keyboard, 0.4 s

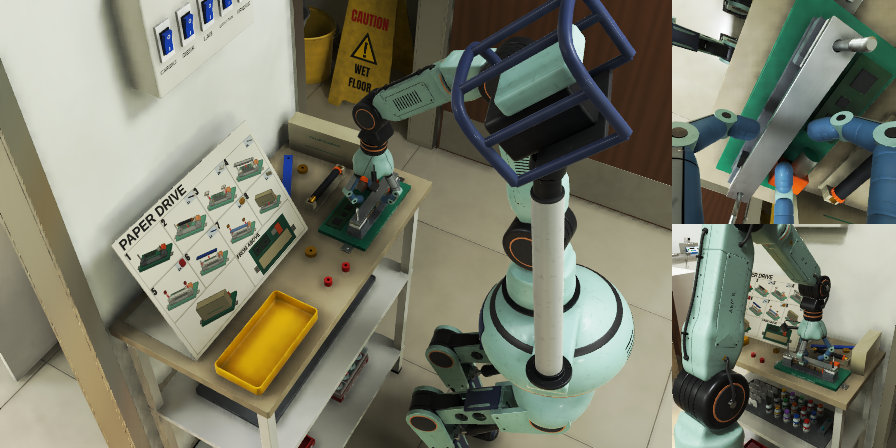R 79 1220 1252, 0 100 -1, -86 1 51, 47, tips 0 -32 133, 27 16 132, -27 16 133. Base. Camera 1272, 0 72 69, 100 0 0

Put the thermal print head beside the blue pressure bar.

> d1 f6 s1
